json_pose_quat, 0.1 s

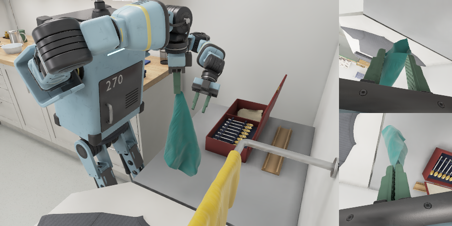R 385 -84 410, 1 1 -100, -51 86 0, 2. L 360 140 223, 2 -73 -69, 97 19 -18, 34. Base. Camera 748 -717 750, -46 73 -50, 86 52 -2
{"right": {"position": [0.385, -0.084, 0.410], "rotation": [0.005, -0.265, 0.964, 0.002], "gripper": 0.002}, "left": {"position": [0.360, 0.140, 0.223], "rotation": [0.248, 0.556, 0.730, -0.309], "gripper": 0.034}, "base": [0.000, 0.000, 0.000]}

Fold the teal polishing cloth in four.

{"right": {"position": [0.385, -0.087, 0.411], "rotation": [0.005, -0.202, 0.979, 0.002], "gripper": 0.000}, "left": {"position": [0.360, 0.130, 0.220], "rotation": [0.288, 0.564, 0.698, -0.334]}}
